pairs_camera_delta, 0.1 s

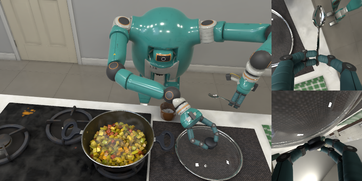R 286 196 870, 59 76 -27, 81 -58 14, 34, tips 0 -27 145, 12 29 146, -12 18 146. L 429 57 995, -14 72 68, 50 -54 68, 2, tips 0 12 130, 12 -7 131, -12 -8 131. Camera 756, 1 -78 -63

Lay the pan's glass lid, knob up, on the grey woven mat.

R: position x=+0 y=-2 z=-2 rotation rx=+0.0 ry=-0.1 rz=+0.0 grip=+15 thumb thumb_x=+0 thumb_y=-9 thumb_z=+0 index index_x=+0 index_y=+9 index_z=+0 middle middle_x=+0 middle_y=+15 middle_z=+0 | L: position x=+0 y=+0 z=+0 grip=-2 thumb thumb_x=+0 thumb_y=-5 thumb_z=-3 index index_x=+0 index_y=+4 index_z=-2 middle middle_x=+0 middle_y=+4 middle_z=-2
